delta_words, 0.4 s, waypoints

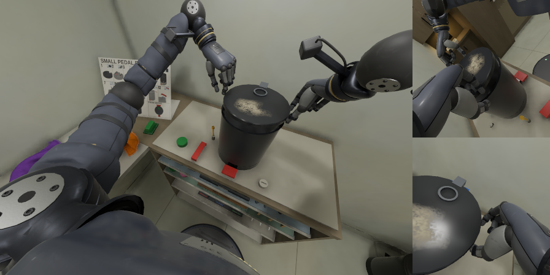R 249 268 312, -21 97 10, 46 1 89, 28, tips 15 17 125, 15 76 125, 6 44 74, -10 40 66, -22 39 60. L 49 261 423, 14 99 -9, -67 16 73, 7, tips 15 -31 124, 15 -62 125, 6 -44 74, -10 -40 66, -22 -39 59. Base. Camera 546, 0 77 63, 100 0 0

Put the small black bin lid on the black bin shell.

R left 9 down 5 away 1 tipaway 0 close 15t512504499i503498501m500500499r500501500l500500499 L right 3 down 9 near 4 tipright 2 open 15t500500500i495469501m500500500r500500500l500500500 B500500500
